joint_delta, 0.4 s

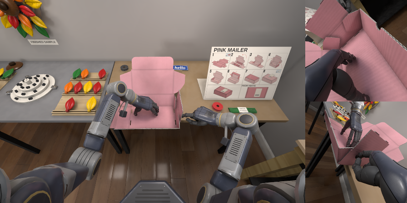R joints -4 8 36 99 54 -97 -77, 432 -199 841, 20 29 -94, 53 77 35, 0, tips 33 78 94, 28 109 122, 5 40 64, -9 38 59, -22 38 54. L joints 8 31 -25 75 47 -86 -70, 499 37 815, 8 -1 -100, -4 100 -2, 96, tips 16 9 123, 21 -106 124, 4 -106 125, -13 -106 122, -28 -104 102. Torso joints 578. Base. Head 0 52. Camera 107 -1 1433, 61 0 -79, 0 -100 0

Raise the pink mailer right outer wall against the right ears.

R499373512555594630519500i501504498m500500500r500500500l500500500 L498500496494493499501499t499499500i500500500m501503501r500500500l500500500 B500500500
